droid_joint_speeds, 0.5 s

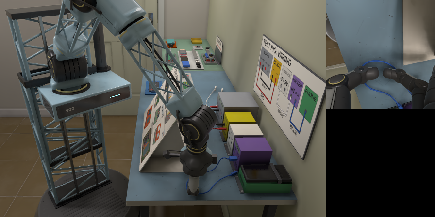R joints 5 44 21 103 -8 41 -115, 684 164 6, -12 14 -98, -67 72 18, 7, tips 0 -15 157, 30 123 158, 0 15 160, -30 124 158. Torso joints 492. Base. Camera 1170 -339 683, -70 53 -49, 60 80 1

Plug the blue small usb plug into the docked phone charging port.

[0.12, -0.04, 0.00, 0.09, 0.02, -0.04, -0.04, 0.93, 0.000, -0.004, 0.004, 0.000, 0.000, 0.000, 0.000, 0.000, 0.000, 0.000, 0.000, 0.000, 0.000, 0.000, 0.000, 0.000]
